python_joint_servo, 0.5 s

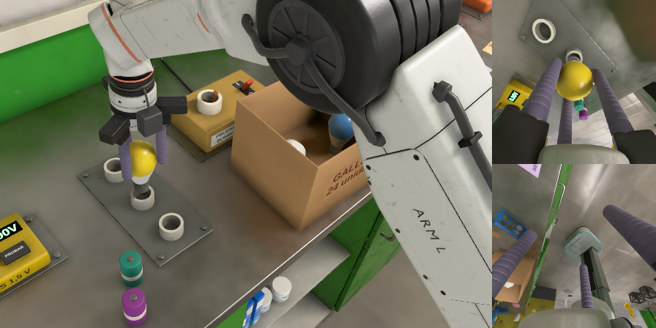R joints 148 -5 -34 86 46 -83 -12, 608 -438 1144, 0 0 -100, 0 -100 0, 116. L joints 138 18 -8 80 9 -65 -11, 665 443 995, 0 0 -100, -26 -97 0, 58. Torso joints 738. Camera 100 564 1595, 60 -35 -72, -41 -91 10
right.servo_j([2.581, -0.084, -0.594, 1.503, 0.806, -1.444, -0.212])
right.gripper.move(0.116)
left.servo_j([2.403, 0.310, -0.147, 1.389, 0.158, -1.143, -0.185])
left.gripper.move(0.058)
torso.move(0.738)

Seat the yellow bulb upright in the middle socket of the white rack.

left.servo_j([2.376, 0.312, -0.143, 1.394, 0.148, -1.105, -0.197])
left.gripper.move(0.055)
